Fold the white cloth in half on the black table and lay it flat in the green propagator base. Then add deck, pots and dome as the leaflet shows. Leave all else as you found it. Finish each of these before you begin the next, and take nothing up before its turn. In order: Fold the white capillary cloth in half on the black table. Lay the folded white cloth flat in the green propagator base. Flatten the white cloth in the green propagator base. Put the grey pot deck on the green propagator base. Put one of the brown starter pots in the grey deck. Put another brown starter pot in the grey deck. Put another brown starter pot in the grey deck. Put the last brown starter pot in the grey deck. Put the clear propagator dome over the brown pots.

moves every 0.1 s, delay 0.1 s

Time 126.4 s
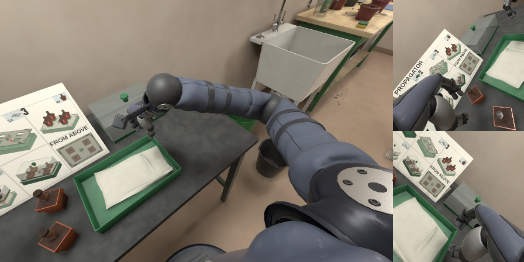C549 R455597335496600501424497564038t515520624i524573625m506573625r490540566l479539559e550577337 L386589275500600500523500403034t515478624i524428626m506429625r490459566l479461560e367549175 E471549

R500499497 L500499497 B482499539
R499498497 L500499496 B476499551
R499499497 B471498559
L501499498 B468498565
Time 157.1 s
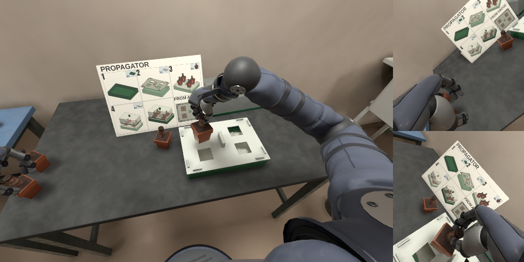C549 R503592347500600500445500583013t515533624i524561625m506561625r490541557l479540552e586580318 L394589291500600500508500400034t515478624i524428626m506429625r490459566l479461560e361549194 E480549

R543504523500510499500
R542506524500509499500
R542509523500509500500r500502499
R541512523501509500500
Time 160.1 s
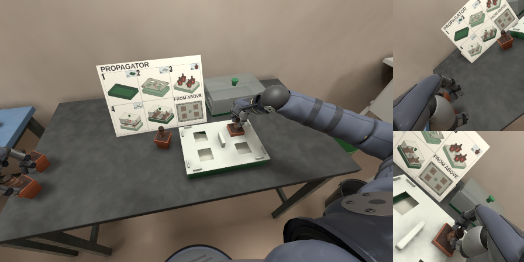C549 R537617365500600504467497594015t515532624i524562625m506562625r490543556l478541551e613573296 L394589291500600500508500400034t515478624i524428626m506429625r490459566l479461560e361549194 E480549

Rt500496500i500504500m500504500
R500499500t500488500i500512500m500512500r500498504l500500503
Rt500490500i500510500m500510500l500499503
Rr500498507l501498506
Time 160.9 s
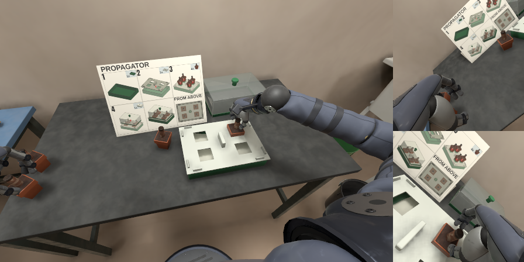C549 R537617365500600504467496594040t515520624i524574625m506575625r490541562l478540556e613573295 L394589292500600500508500400034t515478624i524428626m506429625r490459566l479461560e361549195 E481549

Rr500500502 E586484
Rr500500502l501500502 E598482
E589484
Rr500499501 E561489
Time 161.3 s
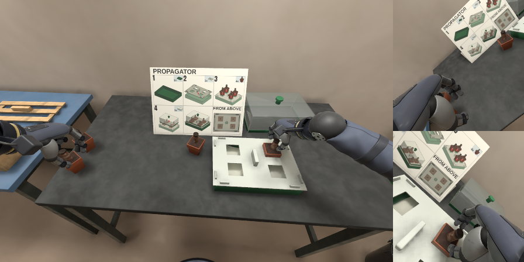C545 R577618345501600504498496600040t515519624i524574625m506575625r490541565l478540558e628574255 L418591319500600500477500403034t515478624i524428626m506429625r490459566l479461560e357550237 E498546

Rr500499501
hold
Rl500499500
hold
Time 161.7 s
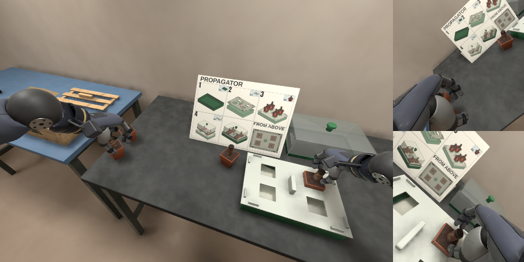C543 R599619325502600503518496598040t515519624i524574625m506575625r490540566l479540559e631575227 L439591332500600500457500410034t515478624i524428626m506429625r490459566l479461560e361551265 E510543

hold
hold
R500489499 L494503507t500501500i500499500m500499500
R501478497 L486507516500499500500t500503500i500497500m500497500
R507474485500501500500 L478512524500498500500
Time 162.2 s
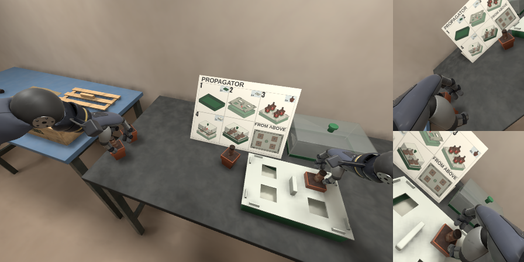C543 R600615324502600503519496598040t515519624i524574625m506575625r490540566l479539559e631575226 L437592335500600500457500410035t515478624i524428626m506428625r490459566l479461560e361551266 E511543

R513474472499503500500 L473515530500498500500
R517478462499504500500 L471515532500497500500
R518482459499504501500 L472515533501497500500
R518483458499504501500e489421457 L471516534501498500500
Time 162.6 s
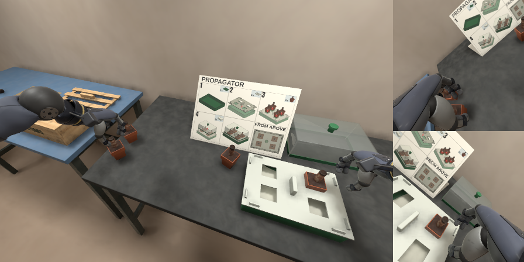C543 R606605311502600503523497597040t515519624i524574625m506575625r490540566l479539559e634557215 L426599348500600499461499408040t515480624i524426626m506426625r490459566l479461560e362552266 E511543

R518484458499504501500e479427459 L470516534501498500500
R519484459499504501500e472437461 L471517533500497500500
R519484459499505501500e468448462 L474518530
R519484459499505501500e465458464 L484519520501499501500
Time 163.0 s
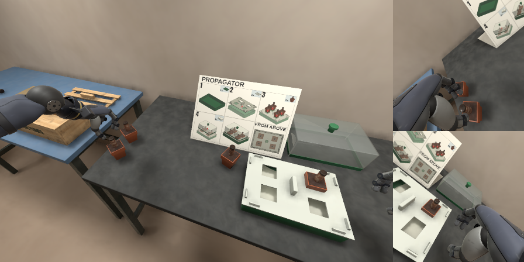C543 R614598292501600501529498596040t515519624i524574625m506575625r490540566l479539559e626525196 L413606363501600499464500407040t515480624i524425626m506426625r490459566l479461560e364554271 E511543

R518485461499504501500 L493519509501499501500
R515488468499503500500 L498511502
R510492478499502500500
R505497490 L500500500
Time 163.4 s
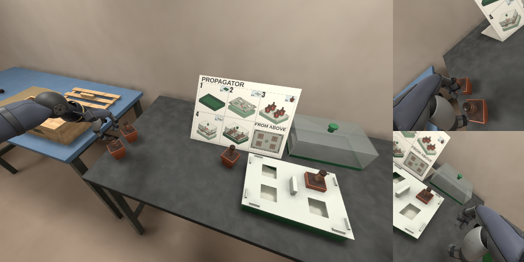C543 R621592277500600501535499594040t515519624i524574625m506575625r490540566l479539559e611510182 L410613367500600500464500407040t515480624i524425626m506426625r490459566l479461560e365555274 E511543

R502500498
hold
R500500500
L500501499
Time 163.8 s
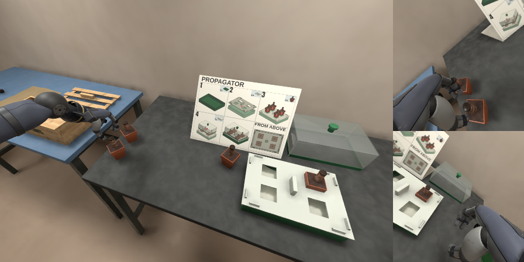C543 R621591275500600500535500594040t515519624i524574625m506575625r490540566l479539559e608508180 L409613367500600500464500407040t515480624i524425626m506426625r490459566l479461560e364555274 E511543

L500508499
L500515500t501499500i500501500
L500518501t501494499i500503499m500503499r500500499l500500499
L500518500t500496500i500504500m500503500r500501500l500501500
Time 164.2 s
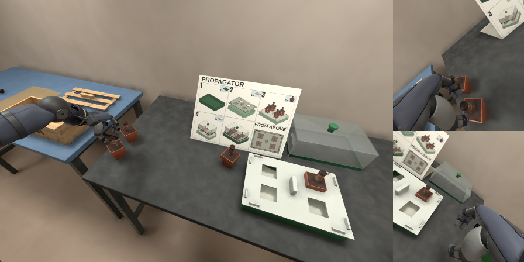C543 R621591275500600500535500594040t515519624i524574625m506575625r490540566l479539559e608508180 L409617367500600500464500407039t515480624i524426626m506426625r490459566l479461560e365556274 E511543

L500516499t500496500i500505500m500505500l500501500
L500513500t500498500i500504500m500504500r500500501
L500508500t500497500i500505500m500505500
Lt500497500i500505500m500505500l500499500
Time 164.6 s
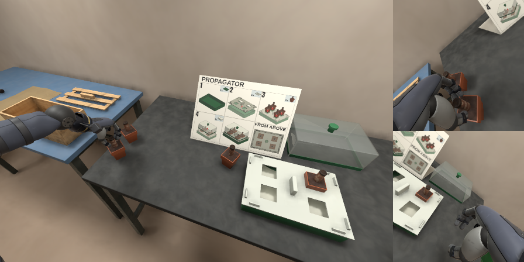C543 R621591275500600500535500594040t515519624i524574625m506575625r490540566l479539559e608508180 L409624367500600500464500407029t515475624i524431625m506431625r490460566l479462560e365557275 E511543

Li500505500m500504500
Lt500497500i500505500m500505500
Lt500497500i500505500m500505500
Lt500497500i500505500m500505500
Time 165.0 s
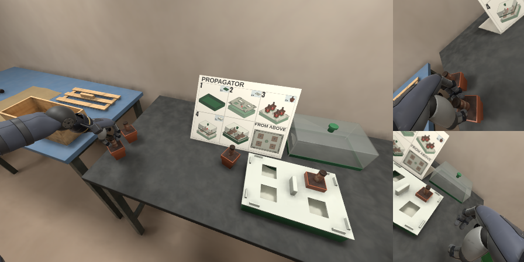C543 R621591275500600500535500594040t515519624i524574625m506575625r490540566l479539559e608508180 L409624367500600500464500407020t515472624i524438625m506437625r490460566l479461560e365558275 E511543

Lt500496500i500505500m500505500
Lt500501500m500499500
Lt500494499i499503499m500502499r500500499l500500499
Lt501487496i499505497m500505497r500500497l500500497
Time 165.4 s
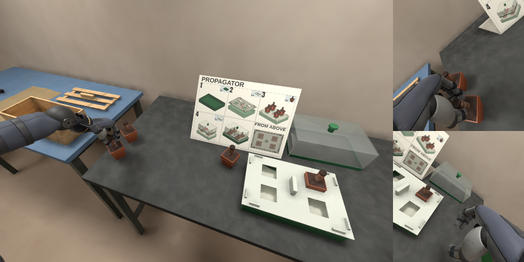C543 R621591275500600500535500594040t515519624i524574625m506575625r490540566l479539559e608508180 L409624367500600500464500407016t515472624i524441626m506439626r490460566l479461560e365558275 E511543

L501499500i499504498l501500497
L505490499500501500500t501489497i499505498r500500497
L513480498500502500500t501489497i499506498m500506498r500500497l501499498
L529480495500505500500i498507498l500500498
